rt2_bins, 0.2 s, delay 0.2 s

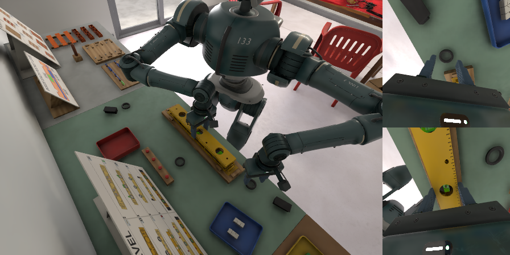R 315 44 60, 0 1 -100, 97 -25 0, 53. L 363 314 45, 0 0 -100, 71 -70 0, 49. Base. Camera 763 296 707, -53 -35 -77, -59 80 5

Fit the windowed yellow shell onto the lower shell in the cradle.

0 128 128 124 129 128 128 154 128 128 128 128 128 128 142 128 128 128
